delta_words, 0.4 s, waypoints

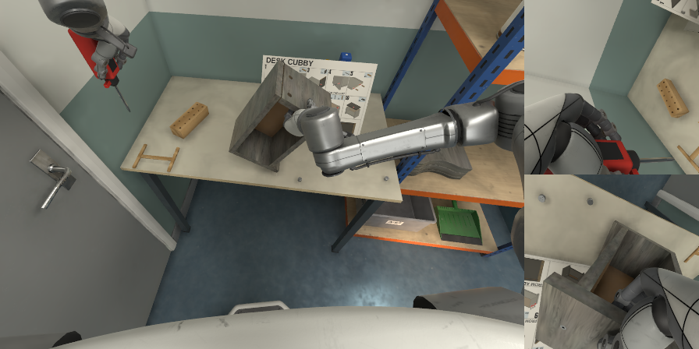R 128 477 558, 24 7 97, -52 85 7, 11, tips 16 35 134, 25 62 135, 11 62 135, -11 62 131. L -348 322 508, -53 85 4, -13 -4 -99, 36, tips 14 -24 134, 27 -76 136, 7 -75 135, -11 -74 131. Base. Head -5 56. Camera 1572, 0 83 56, 100 0 0

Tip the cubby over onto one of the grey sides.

R left 62 up 11 away 8 tipnear 2 cw 1 tipright 12 close 11t508555464i494467481m495483491r500489496 L up 1 near 1 tipaway 0 close 15t508450476i495531489m499513496r500508498 B500500500
